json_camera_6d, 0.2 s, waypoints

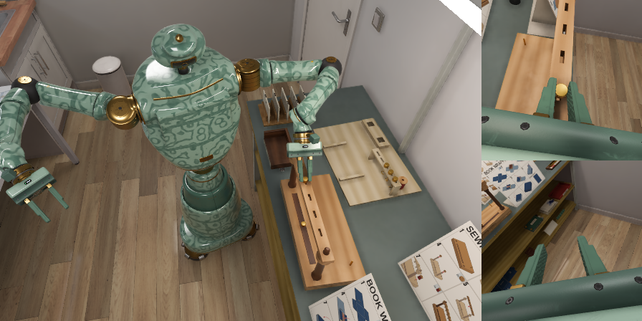R -526 146 909, 65 76 5, -67 60 -43, 46. L 219 59 1082, 6 100 8, -100 6 1, 17. Base. Camera 1173, -4 -62 -79
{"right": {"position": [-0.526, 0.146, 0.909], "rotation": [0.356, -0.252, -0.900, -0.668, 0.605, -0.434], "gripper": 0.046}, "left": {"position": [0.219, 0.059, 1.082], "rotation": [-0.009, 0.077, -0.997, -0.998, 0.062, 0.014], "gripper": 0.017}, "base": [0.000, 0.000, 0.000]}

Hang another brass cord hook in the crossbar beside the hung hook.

{"right": {"position": [-0.527, 0.146, 0.909], "rotation": [0.356, -0.253, -0.900, -0.668, 0.605, -0.434], "gripper": 0.046}, "left": {"position": [0.219, 0.061, 1.084], "rotation": [-0.012, 0.078, -0.997, -0.998, 0.059, 0.017], "gripper": 0.030}, "base": [0.000, 0.000, 0.000]}
